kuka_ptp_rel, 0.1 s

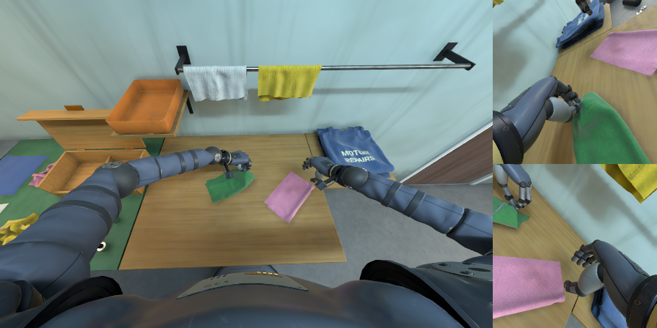R joints 17 67 -49 110 25 -30 44, 494 -298 942, 18 6 -98, 94 28 19, 45, tips 15 17 124, 21 77 126, 4 77 125, -12 77 122, -27 79 110. L joints 60 19 -97 65 93 -21 -30, 575 -15 872, 6 -13 -99, -45 88 -15, 0, tips 16 -47 121, 21 -60 125, 4 -56 124, -12 -54 122, -27 -56 109. Torso joints 853. Base. Head -3 54. Camera 123 -3 1554, 58 -3 -81, -5 -100 0

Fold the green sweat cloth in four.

R: GRIP(45.8)
L: PTP_REL {A1 -0.26, A2 -2.19, A3 0.22, A4 -2.83, A5 0.51, A6 -1.28, A7 -0.56}
